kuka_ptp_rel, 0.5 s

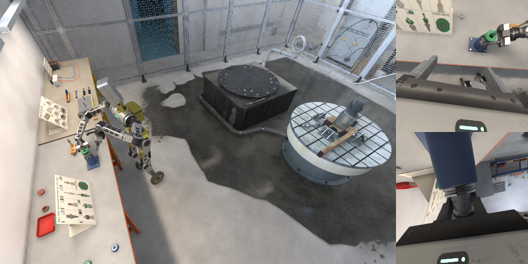R joints 63 38 -81 86 -43 34 -77, 501 1 143, 13 93 -34, -99 14 -1, 39. L joints 127 61 -91 118 106 -85 33, 406 197 384, 41 -21 -89, -45 -89 0, 110. Torso joints 478. Base. Camera 545 1457 1570, -51 -46 -73, -68 73 1

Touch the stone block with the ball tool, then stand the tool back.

R: PTP_REL {A1 -0.08, A2 0.01, A3 -0.40, A4 0.41, A5 -0.44, A6 -0.97, A7 0.61}
R: GRIP(63.5)
L: PTP_REL {A1 0.12, A2 0.29, A3 0.09, A4 0.28, A5 0.08, A6 -0.06, A7 0.04}
L: GRIP(110.0)
